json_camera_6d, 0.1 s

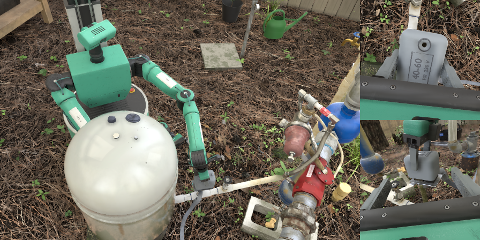R 30 191 1588, 64 64 -43, -77 47 -44, 110. L 135 308 1534, 22 60 77, 18 75 -64, 69. Camera 1731, 4 -66 -75
{"right": {"position": [0.030, 0.191, 1.588], "rotation": [0.078, -0.612, -0.787, -0.767, 0.468, -0.440], "gripper": 0.110}, "left": {"position": [0.135, 0.308, 1.534], "rotation": [0.958, -0.280, -0.057, 0.180, 0.746, -0.641], "gripper": 0.069}}

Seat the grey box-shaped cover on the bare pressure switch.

{"right": {"position": [0.030, 0.191, 1.588], "rotation": [0.078, -0.612, -0.787, -0.766, 0.468, -0.440], "gripper": 0.110}, "left": {"position": [0.131, 0.309, 1.537], "rotation": [0.958, -0.281, -0.057, 0.180, 0.746, -0.641], "gripper": 0.059}}
